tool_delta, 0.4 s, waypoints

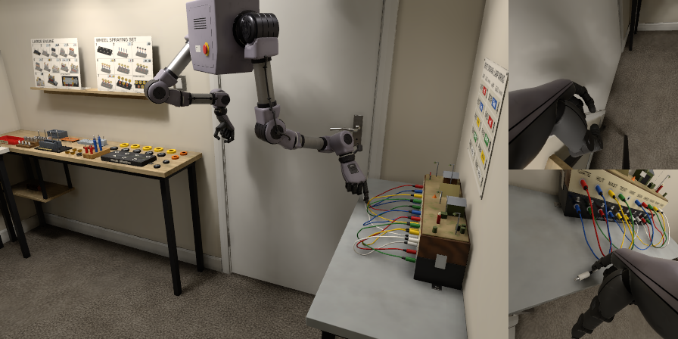R 399 622 1340, 5 98 21, 34 18 -92, 71, tips 15 -12 123, 26 105 125, 5 43 74, -11 40 66, -27 38 59. L -180 509 1751, -44 88 -21, -77 -48 -41, 11, tips 15 -28 108, 22 -64 110, 5 -44 74, -11 -40 66, -27 -38 59. Base. Camera 646, -1 35 94, 100 3 0

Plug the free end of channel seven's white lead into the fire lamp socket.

R490536477495523490481t500513501i498484499m500500500r500500500l500500500 L500500500500500500501t499500500i500500500m500500499r500499499l500500500 B500500500
